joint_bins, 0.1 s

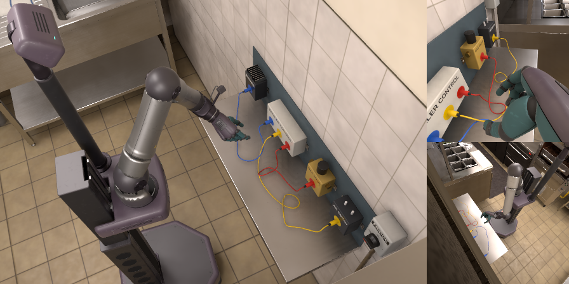R joints -24 35 20 117 99 -65 21, 495 148 231, 66 8 -75, 11 -99 -1, 30, tips 15 16 124, 15 78 125, 6 43 74, -10 40 66, -21 39 59. Torso joints 831. Base. Camera 240 -713 1541, 8 54 -84, 96 -27 -9

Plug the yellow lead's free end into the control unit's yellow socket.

done
